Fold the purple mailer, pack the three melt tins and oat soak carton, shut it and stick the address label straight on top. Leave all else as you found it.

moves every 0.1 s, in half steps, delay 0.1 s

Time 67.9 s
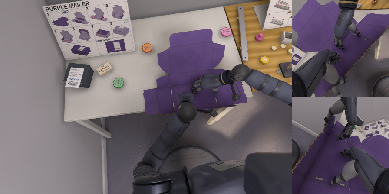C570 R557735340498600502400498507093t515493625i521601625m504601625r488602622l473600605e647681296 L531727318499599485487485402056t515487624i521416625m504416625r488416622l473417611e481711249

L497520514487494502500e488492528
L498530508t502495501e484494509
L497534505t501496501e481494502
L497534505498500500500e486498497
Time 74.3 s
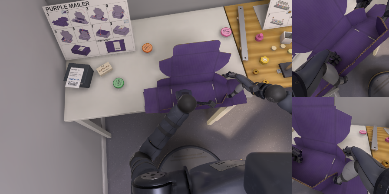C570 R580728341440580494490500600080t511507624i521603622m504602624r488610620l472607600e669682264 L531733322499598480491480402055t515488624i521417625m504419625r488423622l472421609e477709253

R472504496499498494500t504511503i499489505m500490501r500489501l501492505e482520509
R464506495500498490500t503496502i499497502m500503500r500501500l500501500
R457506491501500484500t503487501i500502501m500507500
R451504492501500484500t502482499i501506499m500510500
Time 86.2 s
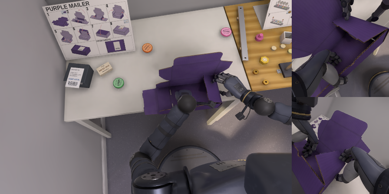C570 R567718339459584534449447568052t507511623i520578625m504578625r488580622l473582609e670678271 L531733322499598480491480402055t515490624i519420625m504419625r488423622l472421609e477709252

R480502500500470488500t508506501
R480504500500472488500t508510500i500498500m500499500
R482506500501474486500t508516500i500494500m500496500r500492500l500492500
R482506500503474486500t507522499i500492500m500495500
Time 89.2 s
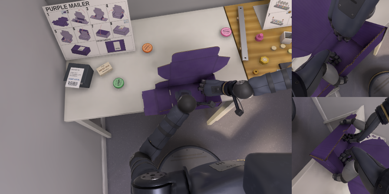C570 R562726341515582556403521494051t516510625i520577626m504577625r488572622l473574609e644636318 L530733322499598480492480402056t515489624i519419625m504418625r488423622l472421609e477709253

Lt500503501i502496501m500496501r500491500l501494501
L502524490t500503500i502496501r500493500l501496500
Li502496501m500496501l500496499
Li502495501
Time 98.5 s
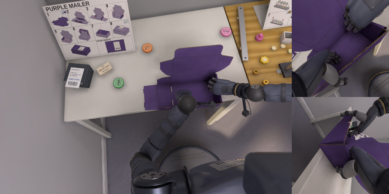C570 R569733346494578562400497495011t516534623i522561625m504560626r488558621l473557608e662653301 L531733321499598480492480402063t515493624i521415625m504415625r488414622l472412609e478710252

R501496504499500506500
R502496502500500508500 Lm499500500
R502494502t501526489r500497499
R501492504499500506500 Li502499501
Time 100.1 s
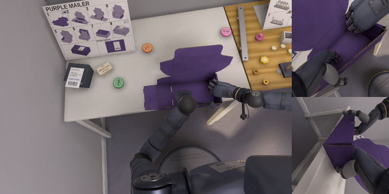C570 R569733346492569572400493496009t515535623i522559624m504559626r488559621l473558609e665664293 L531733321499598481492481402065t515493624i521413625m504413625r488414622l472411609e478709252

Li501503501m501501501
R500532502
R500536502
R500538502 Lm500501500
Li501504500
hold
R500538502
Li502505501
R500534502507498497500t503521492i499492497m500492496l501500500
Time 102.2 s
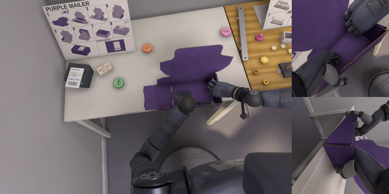C570 R569733346497569572400500495011t515534623i521560625m504559626r488558621l472560609e663661297 L531733321499598480492480402063t515493624i521415625m504415625r488414622l472411609e478710252

R502524502502500502500t502526489i499489497m501492497 Li501504501
R502528502504500503500i500491497r501496499
R504534503505498503500t504526489i500490497m500492497r501497499
R503538505505498503500m500492496 Lm499498500
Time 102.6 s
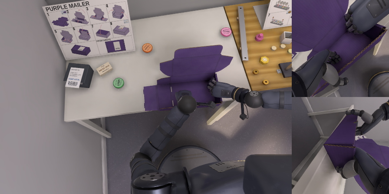C570 R569733346497569573400498497006t514535623i520556624m505557625r488557621l472560609e663663296 L531733321499598480492480402064t515493624i521414626m504414625r488414622l472411609e478709252

R505542505505498503500
R505542505 Lm499499500
Li501505500
R505542505 Lm500501500
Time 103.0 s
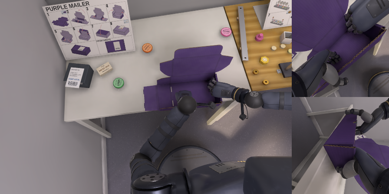C570 R569734346496569572400497498006t513535623i521555624m504556625r488557621l472560609e663663295 L531733321499598481492481402065t515493624i521413626m503413625r488414622l472411609e478710252

hold
Lm501501501
R503544505509498508500 Li501506501
R503546505508498510500 Lm501501501
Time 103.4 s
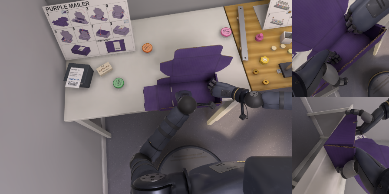C570 R569734346495569573400496497006t514535623i521555623m504556625r488557621l472560609e664663295 L531733321499598480492480402064t515493624i521414625m504414625r488414622l472411609e478710252

R505546505
Li501504500
hold
hold
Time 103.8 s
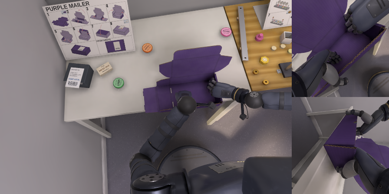C570 R569733346494567574400497495006t515535623i521555624m504556625r488557621l472560609e664663295 L531733320500598480492480402062t515493624i522416625m504416625r488414622l472411609e478710252

R507536505500500508500t504528488i499490496l500499500 Li500502501
R502506509498500500500 L502504509498500500500m500497501
Li500501501m500496501
L501504506498500502500i500499500
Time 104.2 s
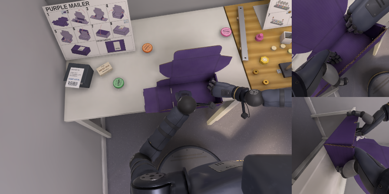C570 R570733347498571571400502495004t515537623i520556624m504557625r488557621l472559609e663659298 L531733321500598481492481402061t515493624i522418626m504416625r488414622l472411609e478710252

Rt505528487i500488495m500489496 Li500497500m499496501
Li500496499m500495500
R496508497507496505500r500495498 L500510500
R498512500508490512500 L500520502m500497500
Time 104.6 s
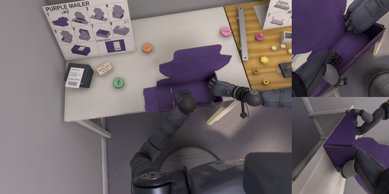C570 R569733348495568573400498495004t514537623i520555624m503556626r488557621l472559609e663661296 L531733321499598480492480402063t515493624i522416625m504414625r488414622l472411609e478710252

R500516500507486514500i500490496 L500524500i499498500
R500522500509490508500m501491496 L498524498
R502530500 Li499495501m500494502
R502534500509492506500 Li499494501m500493502
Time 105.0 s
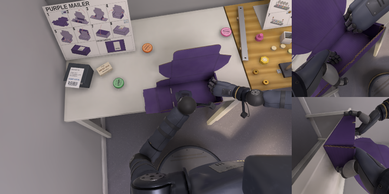C570 R569733348491568573400495492004t514535623i521554623m503555626r487556621l472559609e664663295 L531733321500598482491483402061t515493624i521418625m504417624r488414622l472411609e478710251

R502538500511492508500 L500522502
Rt504529487 Li499493501m500493502
Li499493500m500493501
Li499492500m501493501
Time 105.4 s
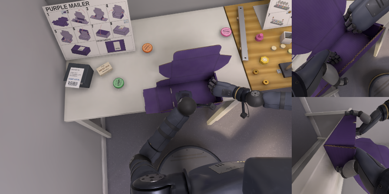C570 R569733348491565575400495492004t515535623i521554623m504555626r487556621l472559609e664664294 L531733321500599483491483402062t515493624i521417626m503416625r488414622l472411609e478710251

hold
Rt503524490i499493497m501493496r500498499 Li500491500m501492502
R502542500500492508500t502520493i500496498m501494497
R502544500500492510500t502517495i500497499r500499500 Li500491500
R502544500500492510500t501515495i500498499m500495497 Li499490500
R502544500t501514496i500499500m500496498 Li499490499
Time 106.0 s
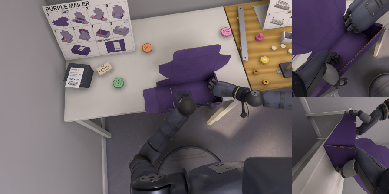C570 R569733348490566574401494492005t515534624i521554623m504555626r487556621l472559609e664664294 L531733321500599483491483402062t515493624i521417626m504414625r488414622l472411609e478710251

R502544500502492509500t502513496 Li499490499
Rt502512497i499500500 Li500490499
Rt502512497m500497499 Li500491499
Rt502511497
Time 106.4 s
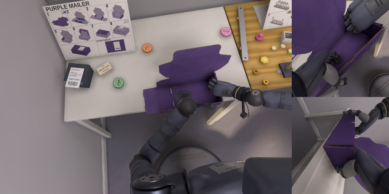C570 R569733348489568573401492493006t514533624i520554624m504555626r487557621l472559609e664664294 L531733321500599483491483402064t515493624i521413625m504414625r488414622l472411609e478710251

Ri501500500 L498524508489500502500t500497500i500499500m500498500r500502500l500503500
L500524510485500501500t501491500i500505500m500501500l500503500
L500522512484500501500t501484499i500509500m500504500r500504500l500504499
Rt502511497 L500522512482500500500t502475497i500514500m500507500e500494520
L500522510482500500500t502470494i500518499m500508499r500505500l500503498e497492524
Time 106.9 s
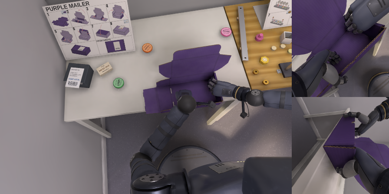C570 R569733348489568572401492493006t513533624i521554624m504555626r487556621l472559609e664664294 L531733322501598479491479403052t516484624i521416625m504418625r488417622l473417610e478709254

L500522510481500502500t501478495i500515499m500506499e502494523
L502520513483500503500t501480496i500511499m500506500r500508500l500507500
Lt500489498i500499500m500501501
Lt500494499i500495501m500499501
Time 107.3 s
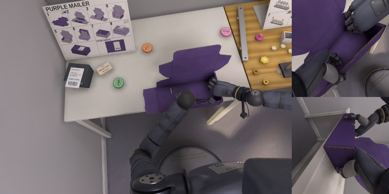C570 R569733348489568573401492493007t513533624i521554624m504555626r487556621l472559609e664664294 L531734322500596472491472404033t516478623i521433624m504427624r488423621l473422609e478708257

Rt503511497 Lt500497500i500493501m500496501
L500516512t500499500i500493501
R502542500i500501500 L500516510t500501501i500492502m500495502
R502544500507490504500 L500516508t500501501m500494502
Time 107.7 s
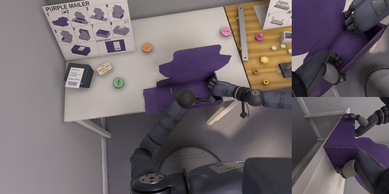C570 R569733348489568573401492493007t513533624i521554624m504555626r487556621l472559609e664664294 L531734322501596471490472405036t515480624i521431624m504428623r488427622l472424609e478708258

R502546500 L501518504t500501500i500491501
R502548500507490504500 L502518502i500491501
R502550500505490503500 L502518500
Lt500498500i500494501m500498502r500503500l500503500
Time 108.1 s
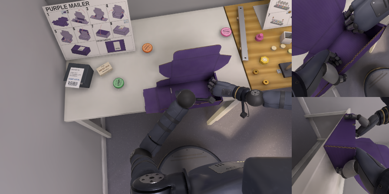C570 R568733348489567573401493491007t514533624i521555624m504554626r487556621l472559609e664664294 L531734322501596472491472404039t515482624i520430624m504426623r488427622l472424609e478708257

Lt500501501i500493502m500496502r500495500l500495500
Lt500503501i501491502m500495503
Li501489502m500493503
L501520504t500502500i501488502r500496500
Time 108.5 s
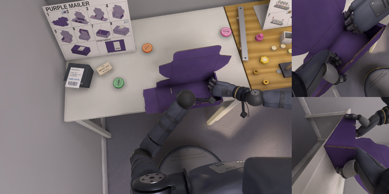C570 R568734348489567573401494491007t513532624i521555624m504554625r487556621l472559609e664664294 L531733321501596472491472404042t515484625i521429624m504426624r488423622l472420609e478708257

Li501486502m500492503
R502506509498500500500 L502504509498500500500i501485502m500491503r499497500
L502506511i501484501m500491503r499497500
Ri500499500m501496498 Li501486500m499492502r500499500
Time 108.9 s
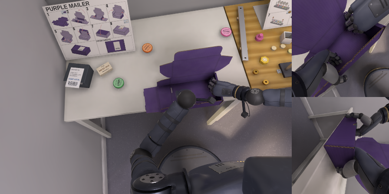C570 R569734349493571570400496494006t513534624i521556624m504555626r487556621l472559609e663660298 L532733323501596472491472404046t515485625i521424626m504423625r487420622l472420609e478709257

L500510500498500502500i501487500r500501500
R496506497 Li501486500
Lm500493501r500501500
R497520495505494505500 L497520504i500491500
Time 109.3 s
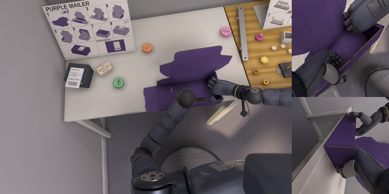C570 R569734349491569572400494493006t513534624i521555624m505555626r487556622l472559609e664662296 L532733322501596472491472404050t515485625i521420625m504421626r487421622l472420609e478708257

R495540493507490505500 L496530501494498501500
R498548491505488503500 L496532499
R500548492 Li500491500
hold
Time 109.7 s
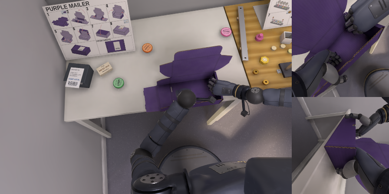C570 R568734349488569571401493490008t511531624i521555624m505552624r487555621l472559609e663663296 L532733322502596473491473404050t515485625i521420625m504421625r487421622l472420609e478708257

L496532501
Li500491501
R501540496 L496528501i500491501m501493502
R500530498503492505500 L496524501
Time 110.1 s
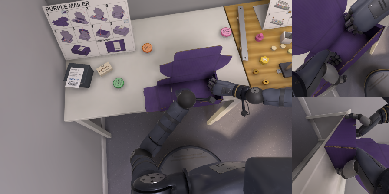C570 R568734349488569571401493490008t511531624i521555624m505552624r487555621l472559609e663662296 L532733322502596474491474404049t515485625i521421625m504422625r487421622l472420609e478708257

R502518500 L496520501
R503506505505494505500 L496516501i499492502
R500502502 L495516495m500493502
R499502494507494505500 L494516489
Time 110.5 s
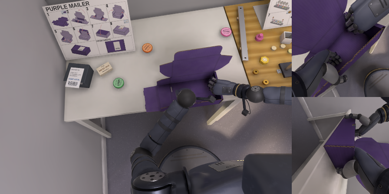C570 R569734349489571569401494490007t512533624i521555624m505554625r487555621l472559609e663660297 L532733322501596472491473404049t515485625i522421626m504421626r487421622l472420609e479709257

R496504487t504511497 L493518482i499493500
R496504481t503511497 L494520478i499495500
R496504481503492505500 L494520478i499497500m500499501
Li499498500m500500501
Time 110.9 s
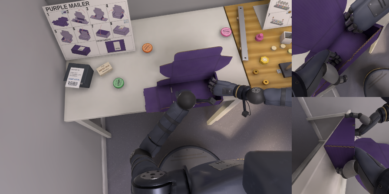C570 R569734347487570570401493489007t512532624i521555624m505554625r487555621l472559609e664661295 L532732320501596473491473404053t515485625i521417626m504417626r487421622l472420609e478709255

R498506491 Li499499500m500501501
Li499500499m500501500
Li499500499m500501500
R499502496t502505499m500499500 Li499500500m499501501
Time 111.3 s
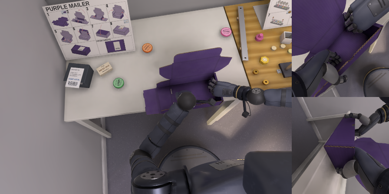C570 R569734347487570570401493489007t512532624i521555624m505554625r487556621l472559609e664662295 L532732319501596472491472404051t515485625i521419625m504420625r487421622l472420609e477709255

R500496500502496500500t500499500m500500499 Li499500500m499500501
R502490502500496500500t500498500i500502500m500502500r500502500l500502500
R501484504498498500500t500497500i500504500m500503500r500503500l500504500 Li499500500
R498476500492502498500t500496500i500505500m500504500r500504500l500505500 Lm500500501
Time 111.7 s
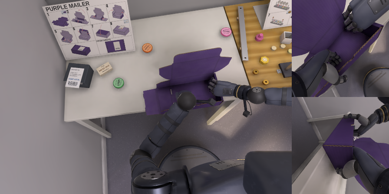C570 R569732347486571569401493488011t512530624i521556624m505556625r487557621l472561609e665659296 L532733319501596472491472404050t515485625i521420625m504421625r487421622l472420609e478709255

R497470493484508497500t501492500i500510501m500509500r500509500l500509500 Li499501501
R496462487476514497500t502494500i500510501m500513500r500509500l500510500
R497458485470516496500t502496500i500508501r500509500
R495456483468518496500t502499500i500505501 Li499501500
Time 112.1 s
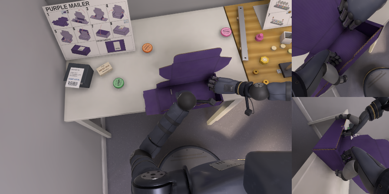C570 R569725344493581558400494498029t514524624i521567625m505568625r487567621l472571609e663646303 L532733320501596472491472404049t515485625i521421626m504422626r487421622l472420609e478709255

R495456483466518495500r500503500e477416534
R491462484466518497500e471420533
R482470488467516500500m499500500 Li499501500m500499500
R469480490467514502500
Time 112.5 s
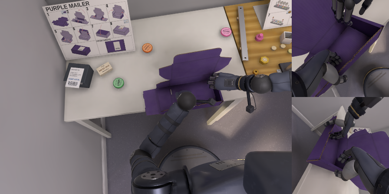C570 R568717340501592539401496510032t515523624i521569626m505570625r487570621l472572609e659633308 L531733319501596472491472404049t515485625i521422625m504422626r487421622l472420609e478709255

R456492493467514502500
R448506496467514504500
R447518498468514506500
R459538502475512505500e458528524
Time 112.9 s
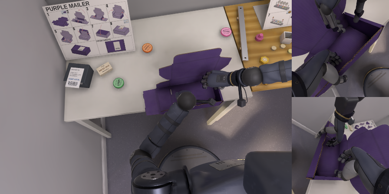C570 R559717338501599516402498521032t515523624i521570626m504570625r487570621l472572609e648624315 L531733319501596472491472404048t515485625i521422625m504422625r487421622l472420609e478709255

R473566503483510505500e478564516
R487578504489510504500
R491572502493508503500 Lm500498501
R495560503496506501500 Li500501501
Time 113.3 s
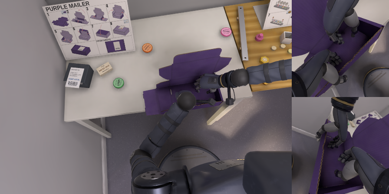C570 R553730338499600504404498529032t515523624i521570626m504570625r487570621l472572609e641634319 L531733319501596472491472404048t515485625i521422625m504422625r487421622l472420609e478709255

R498546502500506502500 Li500499501m500496501r500499500l500499500
R500532500 L495504493t500509500i500490501m500487500r500491500l500490500
R504532499t501504500 L495484493t500513500i500484500m500483500r500487500l500489499
L496466499496498499500i500485499m500483499l501492499
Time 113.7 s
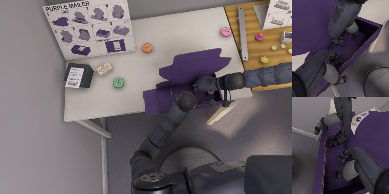C570 R552735338499600503405498532034t513521624i521570626m504570625r487570621l472572609e640641319 L531732318501596471492471405059t515489625i521416626m504415626r487416622l472413609e478709255

Rt502502501i500499500m500499500 L492452509503496495500i500493499m500494499l500496499
Rt502506499i500497499m500498499 L485446515511494488500i500501500m500502500
R506532501500500502500t502511499i499495499m500497499 L475444524516492483500
Rt502512498 L461452523519490477500i500503500m500503500l500498499
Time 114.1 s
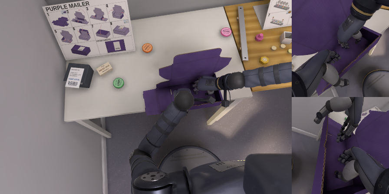C570 R552735338499600503405499532033t513521624i521568625m504568625r487570621l472572609e640641319 L528720320510597478494478403077t515498625i521407626m504407625r487408622l472408608e476709256

Rt503514498i500494499m500498500 L444464517517490475500
Ri500496499 L427478506516492473500m500501500
L415490495514492472500
Rt502511499i500499500 L408496490514490472500
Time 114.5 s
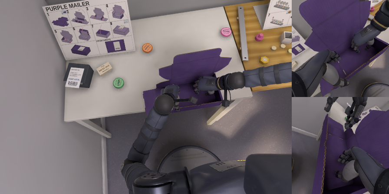C570 R553735338500600502405499532027t514523623i521563624m504567625r487570621l472572609e640641319 L515713321530595491497492400075t515498625i521409625m504408625r487408622l473410609e465708242

Rt502508500i500502501m500501500 L404498489514490472500
Rt502507500i500503501 L428500494511492478500
Rt501506500i500504501 L467502500
Rt502505500m500501500 L493504505
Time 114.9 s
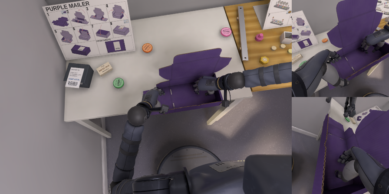C570 R553735338500600503405499532028t513522623i521563624m504567625r487570621l472572609e640641319 L501712319544590501502500400075t515498625i521409625m504408625r487408622l473410609e458705226

Rt502504501i500504501
hold
Rm500501500
hold
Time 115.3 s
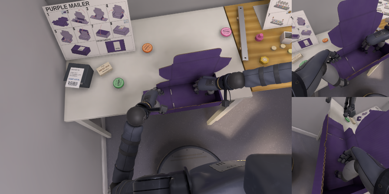C570 R552735338500600503405499532031t514521624i521566625m504568625r487570621l472572609e639641319 L501713319544590501502500400075t515498625i521409625m504408625r487408622l473410609e458705226

Rt502505500 L500504510
L500506510
hold
Rt502506500
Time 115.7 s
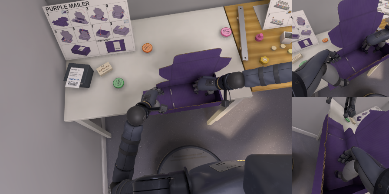C570 R552735338500600503405499532031t514521624i521566625m504569625r487570621l472572609e639641319 L501713319544590501502500400075t515498625i521409625m504408625r487408622l473410609e458706227

Ri500501500
L495508503500500498500
L478534496506496489500
Rt502507499m500499500 L463562491512492480500
Ri500499500 L481570494510490480500
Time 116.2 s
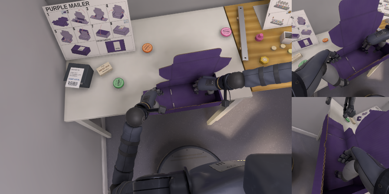C570 R552735338500600502405499532031t514522624i521566625m504569625r487570621l472572609e639641319 L500715319546588503503502400075t515498625i521408625m504408625r487408622l473410609e458705222

Rt502508499 L509562508505490485500
Rt502509499 L520542535502490490500
Rt502511499i500499500 L516524552501492496500
R504530501 L522510555500494502500
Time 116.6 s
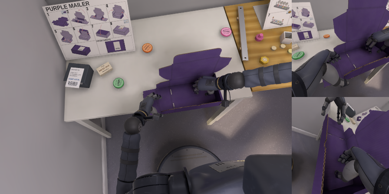C570 R552735338499600503405499532031t514521623i521566625m504568625r487570621l472572609e640641319 L500728322556582512512506401075t515498624i521409625m504408625r487408622l473410609e465707216

L535506548499496504500
Rt502510499 L549504538499498506500
L558504528498498508500
Rt502509499 L562504516498498510500t502498500
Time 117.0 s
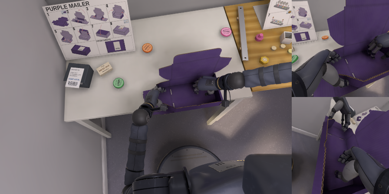C570 R552735338500600503405499532031t514521623i521566625m504568625r487570621l472572609e640641319 L508729330553584513513507401076t513499624i521409625m504408625r487408622l473410609e473711225

L566504509498498512500e540506516
L566506505498500512500t504500500e517502518
L554506505498500510500e496498520
L494506501500500502500t504501500e458492504
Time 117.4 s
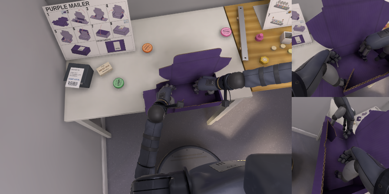C570 R552735338499600503405499532031t514521623i521566625m504568625r487570621l472572609e640641319 L521729331546588512513507401073t514496624i521409625m504408625r487408622l473410609e478712229

L431502498500502492500t503502500e424480485
L399502496501504486500e409468476
Rt502510500 L394500497501506486500t499502500e409460476
L396502498500506488500e413456476
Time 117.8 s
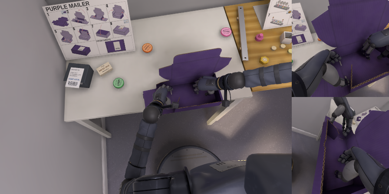C570 R552735338499600503405499532031t514521623i521566625m504568625r487570621l472572609e640641319 L508729330551585512512507401075t517498624i521409625m504408625r487408622l473410609e460706225

L402500503500506488500t498500500e422456484
Rt502509499 L420502523500508488500
Rt502507499i500501500 L444504546500512490500
Rt502505500i500502500 L474504560500512492500
